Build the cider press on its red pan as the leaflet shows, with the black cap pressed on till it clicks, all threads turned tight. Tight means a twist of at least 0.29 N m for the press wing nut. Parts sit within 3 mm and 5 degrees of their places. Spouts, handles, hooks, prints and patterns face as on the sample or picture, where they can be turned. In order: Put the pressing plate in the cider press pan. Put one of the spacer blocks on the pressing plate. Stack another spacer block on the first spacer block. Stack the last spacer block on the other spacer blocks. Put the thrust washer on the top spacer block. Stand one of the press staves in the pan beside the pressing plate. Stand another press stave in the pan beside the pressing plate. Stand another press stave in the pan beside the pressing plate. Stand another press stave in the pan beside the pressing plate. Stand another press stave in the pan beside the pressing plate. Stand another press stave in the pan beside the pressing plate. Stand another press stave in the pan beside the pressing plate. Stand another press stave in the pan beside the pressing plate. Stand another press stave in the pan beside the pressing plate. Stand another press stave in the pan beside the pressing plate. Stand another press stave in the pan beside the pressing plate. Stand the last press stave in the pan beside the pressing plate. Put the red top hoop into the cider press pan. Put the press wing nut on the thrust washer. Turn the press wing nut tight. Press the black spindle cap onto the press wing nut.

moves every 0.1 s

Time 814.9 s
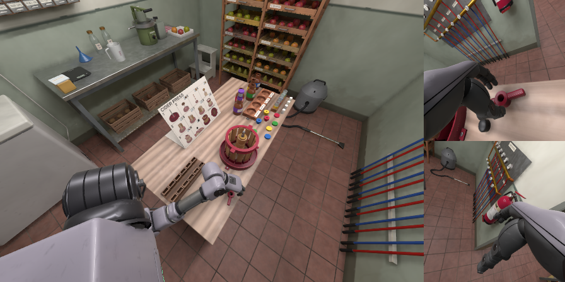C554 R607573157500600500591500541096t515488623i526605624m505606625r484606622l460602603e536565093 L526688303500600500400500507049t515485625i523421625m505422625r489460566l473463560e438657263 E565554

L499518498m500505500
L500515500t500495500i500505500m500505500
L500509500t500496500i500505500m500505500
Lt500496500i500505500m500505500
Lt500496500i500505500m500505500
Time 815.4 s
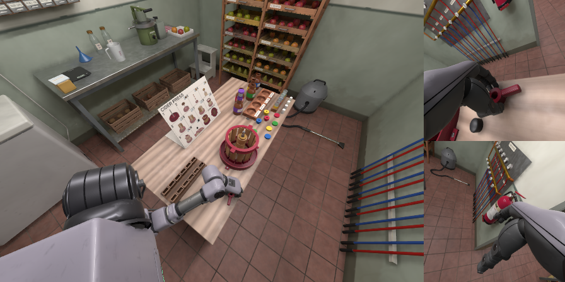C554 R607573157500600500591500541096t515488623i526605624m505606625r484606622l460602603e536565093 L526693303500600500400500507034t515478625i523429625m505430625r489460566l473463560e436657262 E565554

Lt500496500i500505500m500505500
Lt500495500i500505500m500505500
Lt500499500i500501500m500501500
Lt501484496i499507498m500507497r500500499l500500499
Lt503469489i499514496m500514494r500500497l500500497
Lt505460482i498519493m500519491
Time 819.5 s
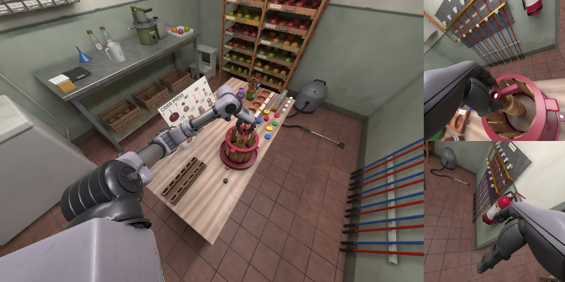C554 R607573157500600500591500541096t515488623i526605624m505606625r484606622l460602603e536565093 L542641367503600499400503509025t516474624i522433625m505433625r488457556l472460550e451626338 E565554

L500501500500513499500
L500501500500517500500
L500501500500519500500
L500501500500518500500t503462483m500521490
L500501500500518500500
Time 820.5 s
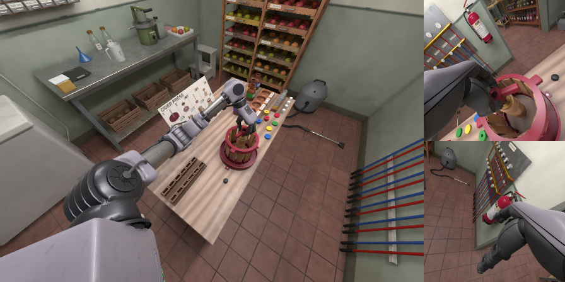C554 R607573157500600500591500541096t515488623i526605624m505606625r484606622l460602603e536565093 L541642368502600497426503567025t516473624i522433625m505433625r488457556l472460550e466621339 E565554

L500501500500512500500
L500501500500508500500
L500501500500504500500
hold
hold
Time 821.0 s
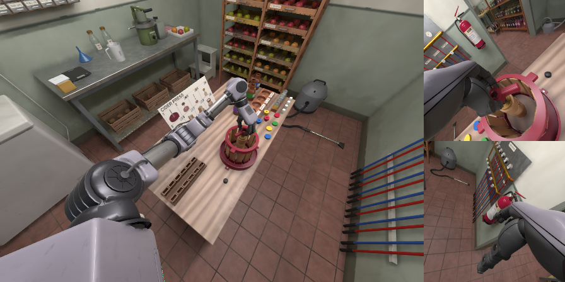C554 R607573157500600500591500541096t515488623i526605624m505606625r484606622l460602603e536565093 L541642368501600497434503575025t516473624i522433625m505433625r488457556l472460550e471620339 E565554

L500499500t502462483
hold
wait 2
L500500500t502476492i499512496m500513495
Lt500496499i500502499m500503499
Lt500501500i500499500m500499500
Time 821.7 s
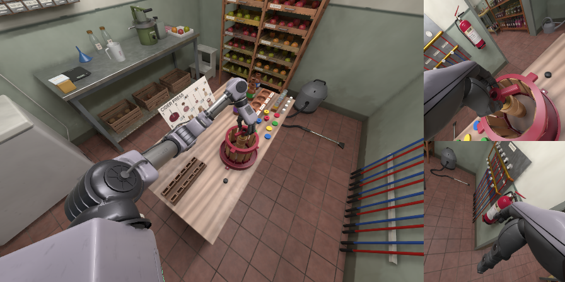C554 R607573157500600500591500541096t515488623i526605624m505606625r484606622l460602603e536565093 L541642367501600497434503575027t514474624i522433625m505432626r488457556l472460550e470620339 E565554

hold
Li500499500
Lt500500499m500499500
Lt500503500i500496500m500496500
Lt500507500i501492500m500492499r500502504l500501504
Lt500508500i501492500r500503506l501502505
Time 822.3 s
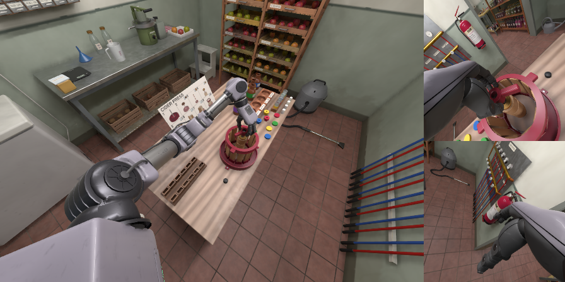C554 R607573157500600500591500541096t515488623i526605624m505606625r484606622l460602603e536565093 L541642367501600497434503575040t514480624i523425625m505425625r488458558l472461553e470620339 E565554

Lt501505500i500496500m500497500r500503507l501502506
Lt501501500r500501506l500501505
Lr500500504
Ll500500502
Lr500500501
Ll500500501
Lr500500501
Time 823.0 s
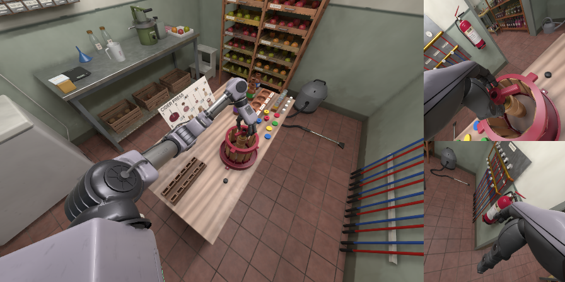C554 R607573157500600500591500541096t515488623i526605624m505606625r484606622l460602603e536565093 L541642367501600497434503575045t515483624i523423625m505424625r489460565l473462559e470620339 E565554

L500498500
L501493500
L501488501
L500487501
L500490500
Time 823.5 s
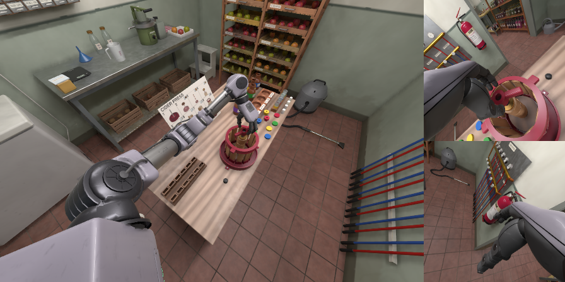C554 R607573157500600500591500541096t515488623i526605624m505606625r484606622l460602603e536565093 L541637368501600497434503575045t515483624i523423625m505424625r489460566l473462560e471619340 E565554

L500495500
hold
hold
hold
L503500492502500499500t500498500i500503500m500503500
L507500484504500497500t500495500i500505500m500505500
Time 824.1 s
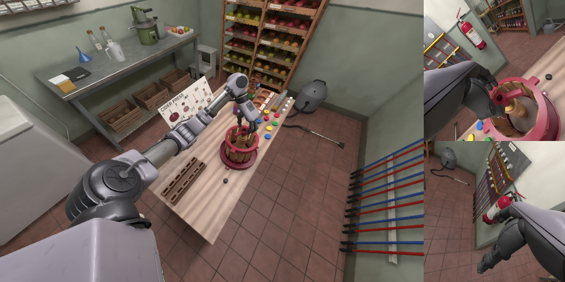C554 R607573157500600500591500541096t515488623i526605624m505606625r484606622l460602603e536565093 L542636367502600498434503575044t515483624i523424625m505424625r489460566l473462560e471619340 E565554

L510501478506500496500i500505500m500505500
L510501476506500495500t500496500i500505500m500505500
L505502478505500495500t500497500i500505500m500505500
L499505483504500496500t500497500i500505500m500505500
L491507491503500498500t500497500i499505500m500505500
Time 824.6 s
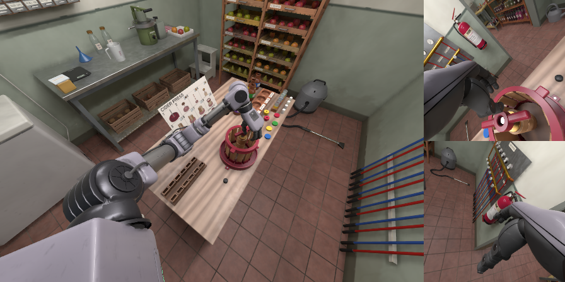C554 R607573157500600500591500541096t515488623i526605624m505606625r484606622l460602603e536565093 L545637356510599508434500575029t515477624i522432625m505433626r489460566l473462560e466626336 E565554

L486508497t500497500i499505500m500505500
L486507500t500496500i499505500m500506500
L487506501t500496500i499506500m500506500
L487503504t500496500i499506500m500506500
L486501508t500496500i499506500m500506500
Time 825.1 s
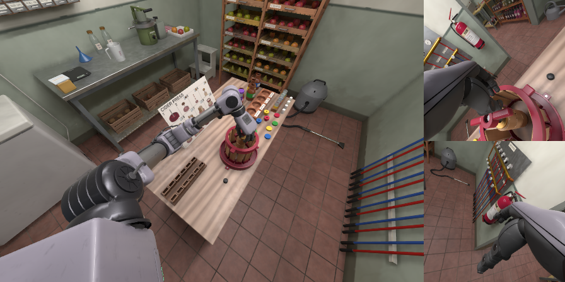C554 R607573157500600500591500541096t515488623i526605624m505606625r484606622l460602603e536565093 L538641356510599510434500575015t515471624i522441626m505442626r489460566l473462560e454625339 E565554

L491500506t500496500i499506499m500506499
Lt500497501i499506500m500506500
Lt500497501i500505500m500504500
Lt500495500
L498500502t500494500
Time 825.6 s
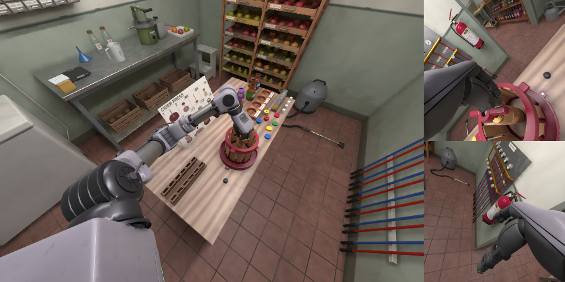C554 R607573157500600500591500541096t515488623i526605624m505606625r484606622l460602603e536565093 L536641357510599509434500575001t515465625i521449626m505449626r489460566l473462560e450623340 E565554

L491500509t500494500
L484501519t500494500
L485501531t500495498i500503499m500503499
L493501538t501486494i499509496m500507496r500500498l500500498
L508500540t501491496i499508497m500507497r500500497
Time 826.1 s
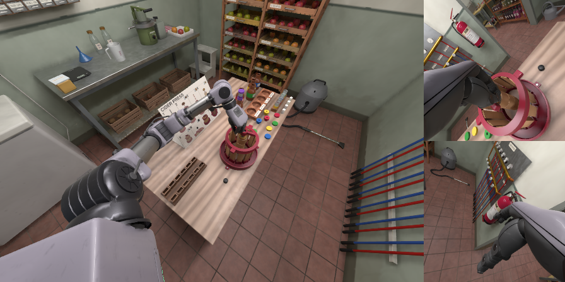C554 R607573157500600500591500541096t515488623i526605624m505606625r484606622l460602603e536565093 L530641369510599509434500575000t515458624i521449626m505450625r489460566l473462559e447617344 E565554

L522501535t500497499i500503499m500501499r500500497l500500497
L537501520r500500497
L546502505t500497499i500502499r500500497l500500498
L544501486l500499498
L534501471r500499499
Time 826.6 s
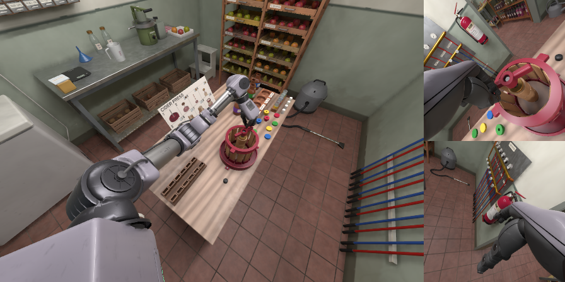C554 R607573157500600500591500541096t515488623i526605624m505606625r484606622l460602603e536565093 L549641377510599508434501575000t515459624i521448625m505451624r489460561l473462555e477618338 E565554

L515501459i500503499
L499501453m500501500
L480502461
L466502474
L458501492t502490497i499506498m500504498
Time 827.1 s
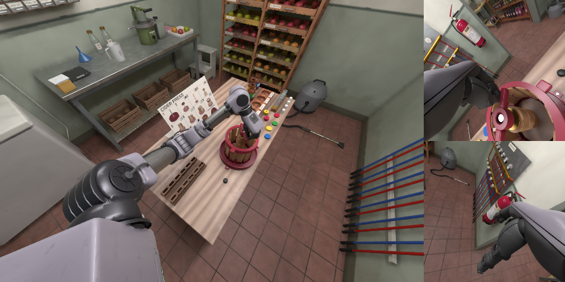C554 R607573157500600500591500541096t515488623i526605624m505606625r484606622l460602603e536565093 L545642357510599510434499575000t514459624i521449625m505450625r488459561l473461555e464628335 E565554

L458502508t504476489i499514494m500511493
L466501526t506465480i498521490m500517489r500500498l500500499
L477501538t506465479i498521489m500517489r500499497l500499498
L494500543t506467480i498522489m500517489
L510500540t505471483i498521490m500514491r500499498l500499498
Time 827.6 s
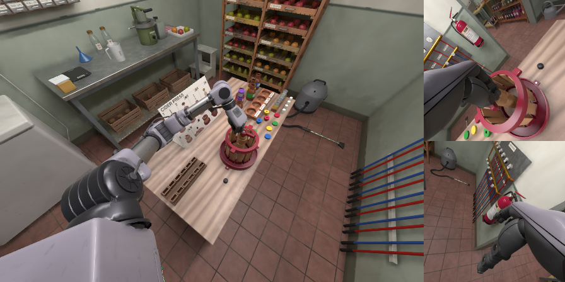C554 R607573157500600500591500541096t515488623i526605624m505606625r484606622l460602603e536565093 L530643370510599509434500575000t514454622i521449626m505453624r488458558l472460553e448618344 E565554

L528501531t506468480i498521489m500515490r500499498l500499498
L540501520
L545501500
L541500483t506468481
L529501467
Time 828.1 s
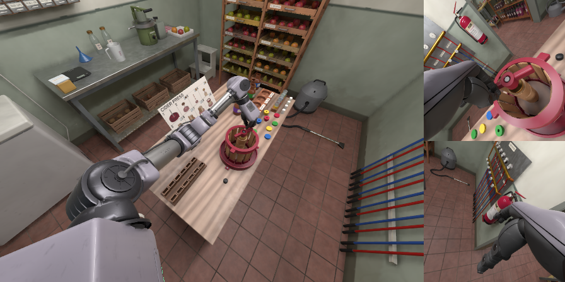C554 R607573157500600500591500541096t515488623i526605624m505606625r484606622l460602603e536565093 L549643376510599509434500575000t514454622i521449625m505453623r488457556l472460551e477618338 E565554

L515501456t505475486i499517492m500511493r500499498l500499498
L493502456t503483491i499512495m500507496
L475502463t502491495i499508497m500503498r500499498
L462502478t500499499i500503499m500499501r500499498l500499498
L458501494t500503500i500501500m500497502r500499500l500500501
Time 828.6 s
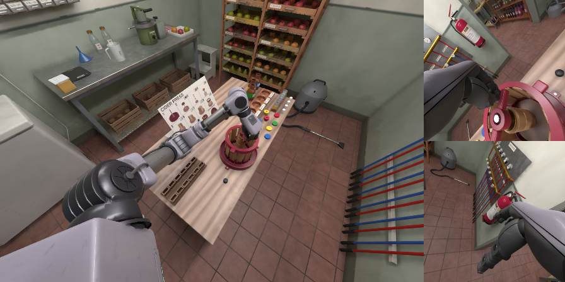C554 R607573157500600500591500541096t515488623i526605624m505606625r484606622l460602603e536565093 L544643357510599510434499575000t515456622i521448626m505452624r488456554l472458549e462628335 E565554

L461501515m500498501r500501503l500502503
L467501531r500502504l501502504
L482501539r500502504l500502504
L498501540t500497498i500504498m500501499r500501501l500501501
L516500537t502485494i499509496m500508496r500500501l500500501
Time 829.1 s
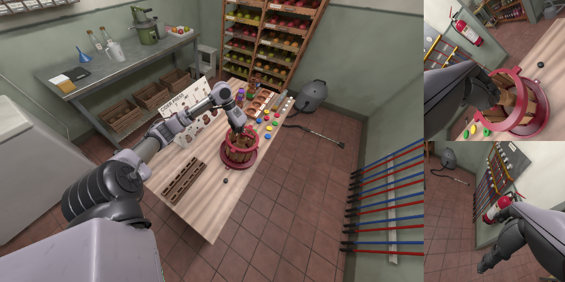C554 R607573157500600500591500541096t515488623i526605624m505606625r484606622l460602603e536565093 L531644371510599509434500575000t514458622i521449626m505449626r488458558l473461553e449618343 E565554

L530500530t504472486i499516492m500515491
L541501513t506466481i498519490m500517489r500500499l500499499
L544502496i498520490r500499498
L540502478l500500498
L528501464t506470482l500500499
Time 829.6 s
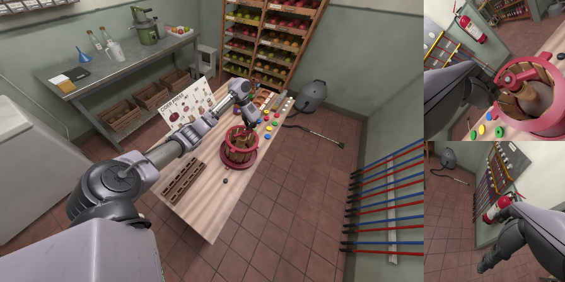C554 R607573157500600500591500541096t515488623i526605624m505606625r484606622l460602603e536565093 L550644375510599509434500575000t514453621i521449625m505452624r488457557l472460552e478619337 E565554

L506501456t505476487i499516493m500512493r500499498l500499498
L487501454t503484492i499511495m500508495l500499498
L471502465t502492496i499507497m500504498r500499498
L463502483t500501499i500503499m500500501r500499498l500499498
L459501503t501498499i500505499m500502499r500500499l500500501
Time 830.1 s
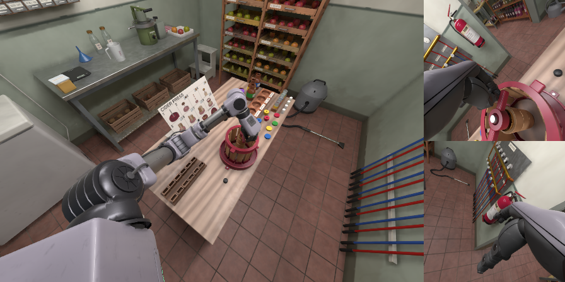C554 R607573157500600500591500541096t515488623i526605624m505606625r484606622l460602603e536565093 L543645357510599510434499575000t514455621i521448626m505450625r488456554l472459549e460628335 E565554

L459501518t503483492i499513495m500510494r500501502l500501502
L471501532t505470483i498520490m500517489r500501503l500501503
L486501540t506469482i498521489m500516489r500501502l500501501
L504501541t505472485i498521490m500517490
L518500538t506472484i498519490m500516490r500500499l500500499
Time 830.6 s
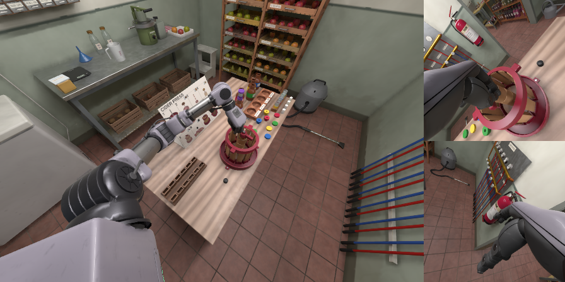C554 R607573157500600500591500541096t515488623i526605624m505606625r484606622l460602603e536565093 L531646372510599509434500575000t514453621i521449626m505451625r488457556l472460551e450619343 E565554

L535500525t506470482i498521489m500516489
L544501510m500517489
L544501491
L537501475m500516489
L521501461t505473485i499519491m500514491r500499499l500499499
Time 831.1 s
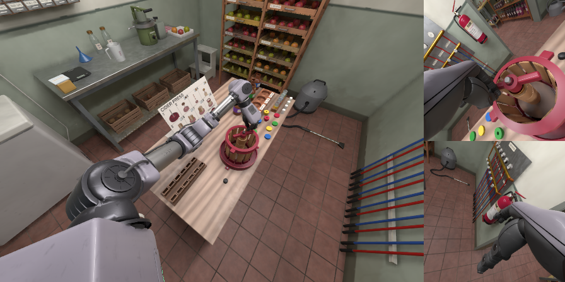C554 R607573157500600500591500541096t515488623i526605624m505606625r484606622l460602603e536565093 L551646374510599509434500575000t514452621i521449625m505452624r488457556l472460551e478620336 E565554

L505502454t504481490i499514494m500510494r500499498l500499498
L490502462t502489494i499509496m500506496r500499498
L483501477t501497498i500505499m500502499r500499498l500499498
L484500488t500505501i500501500m500499501l500499499
L489500493t500505501i500501500m500499501r500500502l500501502
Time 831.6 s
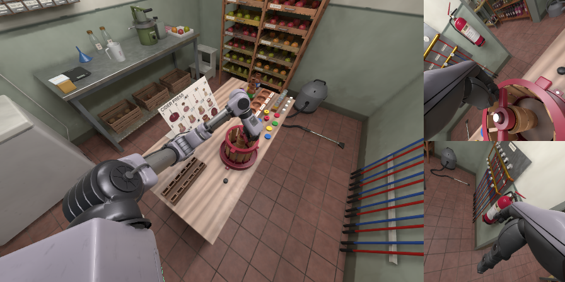C554 R607573157500600500591500541096t515488623i526605624m505606625r484606622l460602603e536565093 L547646358510599510434499575000t514455621i521447626m505450625r488456553l472458548e467629333 E565554

L495500497t501493496i499507497m500505497r500501504l501502504
Lt503481491i499513494m500510494
Lt505472485i499519491m500515490
Lt505469483i498520490m500516489r500500499
L499500500t506470483r500500499l500499499
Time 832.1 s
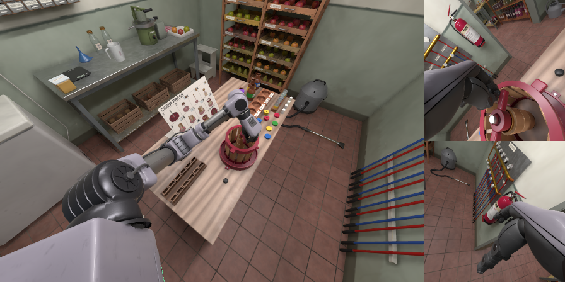C554 R607573157500600500591500541096t515488623i526605624m505606625r484606622l460602603e536565093 L546646357510599509434500575000t514453621i521449626m505451625r488457557l472460552e465629333 E565554

L497500499
L494500498t506472482
L492500498t504478487i499516492m500512492r500499498l500499498
L490500499t505475485i499518491m500514491l500500499
L491500500t506472482i498520489m500516489r500499499
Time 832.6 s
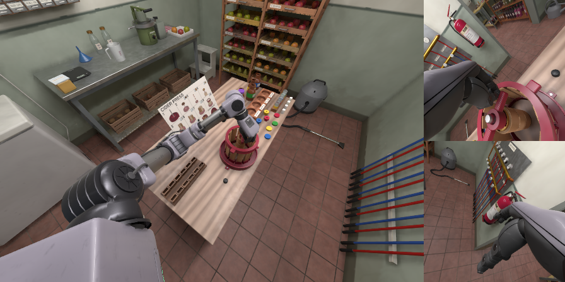C554 R607573157500600500591500541096t515488623i526605624m505606625r484606622l460602603e536565093 L543646356510599510434500575000t514452621i521448625m505451625r488457555l472459550e460629335 E565554

L491501500i498521490m500517489
L491501501t506472483r500500501l500500501
L492500501
Lt506471483i498522489m500517489
Lt505475485i498519491m500515491r500500499l500500499
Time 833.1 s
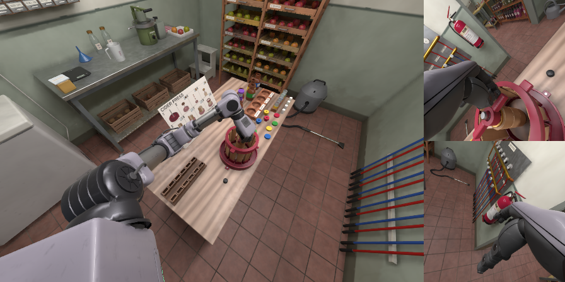C554 R607573157500600500591500541096t515488623i526605624m505606625r484606622l460602603e536565093 L539646356511599510434500575000t514451621i521448626m505451624r488456555l472459551e454627337 E565554

L498501501t504482490i499515494m500511494r500499498l500499498
Lt502490494i499510496m500507496r500499498
Lt501499498i500506498m500503499r500499498l500499498
L497501502t500507501i500501500m500499501l500500499
L494501503r500501502l500501502
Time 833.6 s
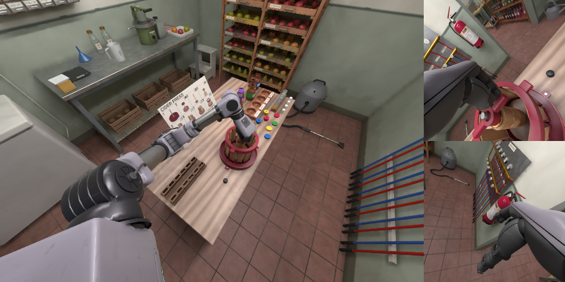C554 R607573157500600500591500541096t515488623i526605624m505606625r484606622l460602603e536565093 L539646356511599509434500575000t514453620i521447626m505450625r488456553l472458548e454627337 E565554

L493501503t500500499i500505499m500502499r500502504l501502504
L493502504t502487493i499513495m500509495r500502505l501502505
L494502503t504475484i498520490m500516490r500501503l500501502
Lt504475483m500516490r500499500
Lt503479485i499516492m500514491r500499498l500499498
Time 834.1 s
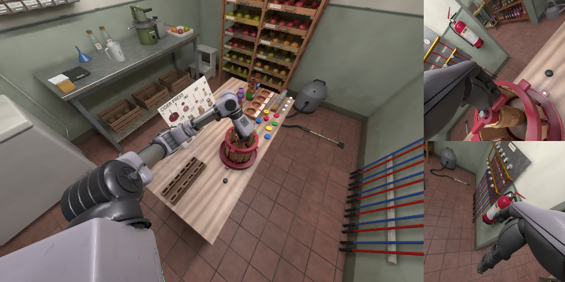C554 R607573157500600500591500541096t515488623i526605624m505606625r484606622l460602603e536565093 L538646357511599509434500575000t514451618i521448625m505450624r488458558l472461552e452626338 E565554

Lt502486490i499511496m500510495
L496500501t501491493i499508497m500508497r500500498
L501493497t499501497i500500501m500499500r500501501l500501501
L506485492500498502500t498520502i502483503m500484503r500502506l500501504
L505481487500494506500t497533503i502474504m500478504r500503507l501502508
L498486482500490511500t499528504m500477503r500502507
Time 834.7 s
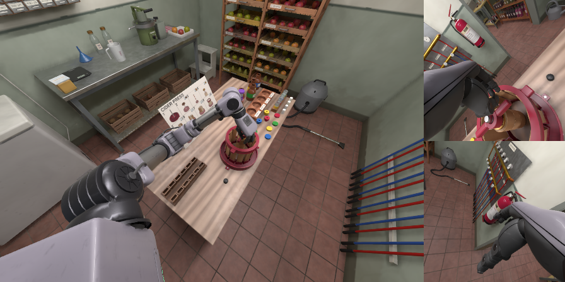C554 R607573157500600500591500541096t515488623i526605624m505606625r484606622l460602603e536565093 L539641354506599510431497572019t512469620i522433629m505436627r489460561l473461555e457627336 E565554

L490503475500488513500t501516502i501486500m500487500r500500505
L485521468500487514500t501504502l500500502
L483533465499487513500t501500502i500498499m500499499
L483536467499489511500i500500499m500501499
L481538469498494504500t501498501i500501499
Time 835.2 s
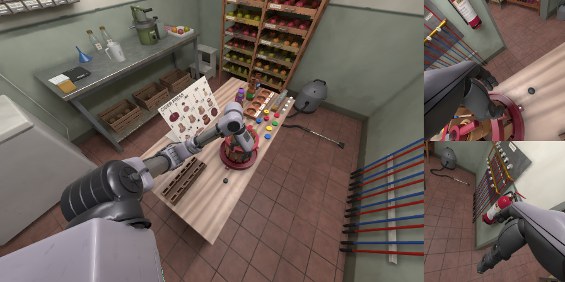C554 R607573157500600500591500541096t515488623i526605624m505606625r484606622l460602603e536565093 L530652337481598507419480555046t513484623i523420628m505424627r489460566l473462560e456639324 E565554

L481539471498500495500i500503498
L479543474497502491500t501499500i500504498
L481545476496502491500t501499500
L485545481497502491500m500501499
L489544487497502491500
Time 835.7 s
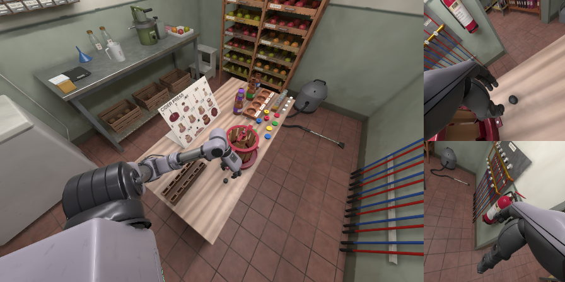C554 R607573157500600500591500541096t515488623i526605624m505606625r484606622l460602603e536565093 L521675324493600503418493557042t514482624i523425626m505425626r489460566l473462560e432644314 E565554

L493536493497501493500t501499501i500501499
L498523498499501496500
L500511499
hold
hold
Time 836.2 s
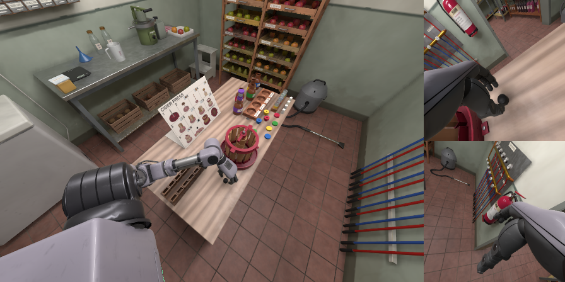C554 R607573157500600500591500541096t515488623i526605624m505606625r484606622l460602603e536565093 L520687321500600500419500558040t515481625i523426625m505426625r489460566l473462560e426646309 E565554

hold
L500507500t500498500i500501500m500502500
L500514501t500495500i500504500m500505500
L500516500t500495500m500505500
L500514500t500495500i500504500m500505500
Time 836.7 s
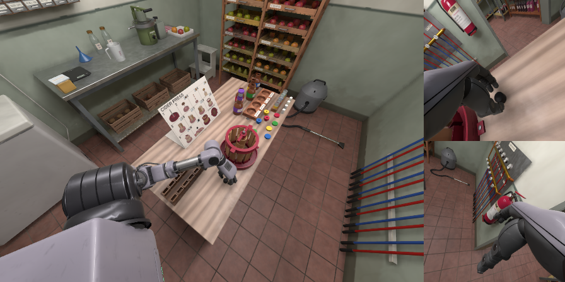C554 R607573157500600500591500541096t515488623i526605624m505606625r484606622l460602603e536565093 L519691322500600500419500558033t515477625i523429625m505430625r489460566l473462560e427647307 E565554

L500509500t500495500i500504500m500505500
Lt500495500i500504500m500505500
Lt500495500i500504500m500505500
Lt500495500i500504500m500505500
Lt500495500i500504500m500505500
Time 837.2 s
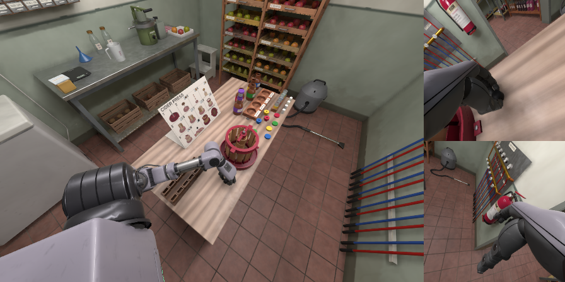C554 R607573157500600500591500541096t515488623i526605624m505606625r484606622l460602603e536565093 L520694322500600500419500558020t515471625i522434625m505437626r489460566l473462560e428648305 E565554

Lt500500499i500504500m500500499
Lt500491497i500503499m500504498l500500499
Lt502475491i499510497m500511495r500500497l500500498
Lt504464484i499515494m500517492l500500497
L500498500t503472489i499513495m500514494r500500497
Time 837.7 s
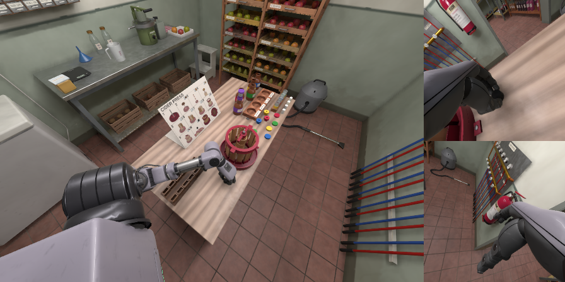C554 R607573157500600500591500541096t515488623i526605624m505606625r484606622l460602603e536565093 L519693322500600500419500558016t515468624i522436625m505438625r489460564l473462558e428648305 E565554

L500489500r500500497l500500498
L500476500l500500498
L502461501500500501500r500500497l500500498
L503451502501500503500
L506445506501500503500r500499497l500499498
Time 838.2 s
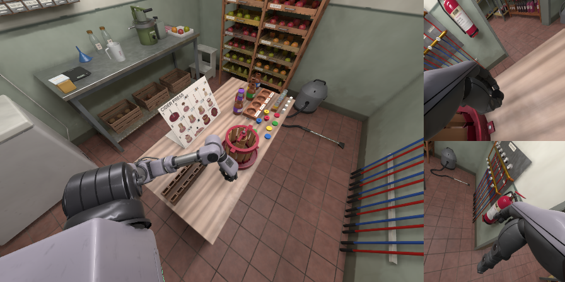C554 R607573157500600500591500541096t515488623i526605624m505606625r484606622l460602603e536565093 L520678322498600501419498558016t515468624i522436625m505438625r489460560l473462555e427643314 E565554

L510447510501500503500t504470487i499516495m500516492l500499498
L518453519502500504500t505466484i499518493m500518491r500499498l500499498
L524459526502500504500t505463482i498519493m500520490r500499498l500499498
L527463532502500504500l500499498
L526467536r500499499
